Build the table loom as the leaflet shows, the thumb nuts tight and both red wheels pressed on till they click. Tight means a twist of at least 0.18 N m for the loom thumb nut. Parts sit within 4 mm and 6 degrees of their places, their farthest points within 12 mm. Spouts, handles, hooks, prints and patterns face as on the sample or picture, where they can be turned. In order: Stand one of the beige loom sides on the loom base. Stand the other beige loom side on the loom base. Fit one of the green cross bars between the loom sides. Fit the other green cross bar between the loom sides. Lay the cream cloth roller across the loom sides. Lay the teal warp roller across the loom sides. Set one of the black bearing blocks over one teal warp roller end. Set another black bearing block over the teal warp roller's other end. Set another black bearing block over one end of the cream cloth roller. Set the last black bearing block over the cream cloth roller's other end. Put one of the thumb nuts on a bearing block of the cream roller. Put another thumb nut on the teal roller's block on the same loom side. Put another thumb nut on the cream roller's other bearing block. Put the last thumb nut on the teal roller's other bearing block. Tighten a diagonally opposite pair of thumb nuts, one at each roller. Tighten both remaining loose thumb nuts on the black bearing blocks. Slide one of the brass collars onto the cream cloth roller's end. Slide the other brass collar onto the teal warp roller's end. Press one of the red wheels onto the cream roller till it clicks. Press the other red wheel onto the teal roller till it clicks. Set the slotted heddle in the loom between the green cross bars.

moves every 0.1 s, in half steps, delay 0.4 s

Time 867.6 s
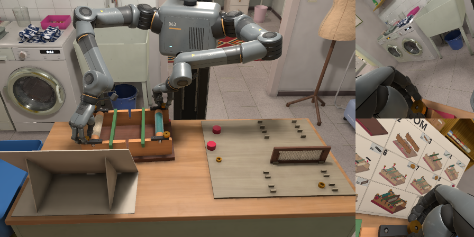C537 R417676459498600494456494410018t512528623i525560624m506566625r487542557e400599565 L487677519497600503578505437019t516471623i525434624m506437624r486457556e589605514

hold
hold
hold
Rt511524493m500486494 Lt503486496
R498498502500490498500t505512497i500498499m500493497 L500500500500498500500t502493499i500505499m500502499
R496498501500474498500t499500500i500501500m500499500 L502500500500496500500t500501500i500499500m500499500
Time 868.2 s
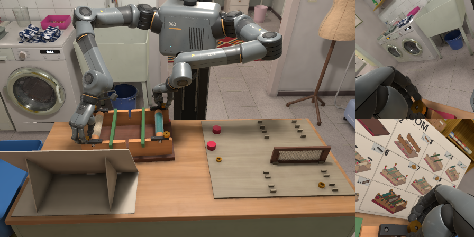C537 R417676459498600494458494409019t514528623i525560623m506566625r486543557e399599565 L487677519497600503578505437019t516471623i525434624m506437624r486457556e589605514

R496498501500470500500t499499500m500501500 L502498502500496500500
R495496503500472500500t499498500i500501500m500502500 L500498502500496500500t500502500i500498500m500498500
R495494503500480500500t500498500i500502500m500503500 L500496502t500502500i500498500m500498500
R498492502500488500500t500497499i500503500m500504500 L500492500500498500500t500503500i500497500m500497500
R500486500500494500500t501492499i501510500m500507499r500499504 L500484500t501507500i501493500m500491500r500501504
R500480500t502494500i501512501m500505500r500499505 L500480500i500495500m500492500r500503506
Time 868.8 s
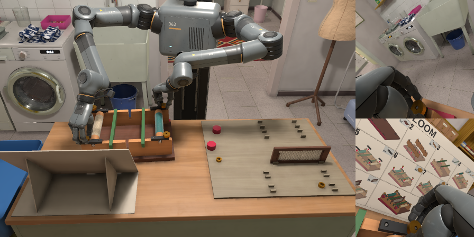C537 R417676459499600495475495403022t514526624i525562624m506567625r486543557e398598567 L487677519496600503579505439023t516473624i525432625m506435625r486457556e590605515

R502478502i501509501m500503500r500500506 L500480500i500498500r500502508
R502480500i500503500r500499505 L500482500
R502486500t501500500i500499500r500499505 L500486500r500500505
R500492500t501501500 L500490500
hold
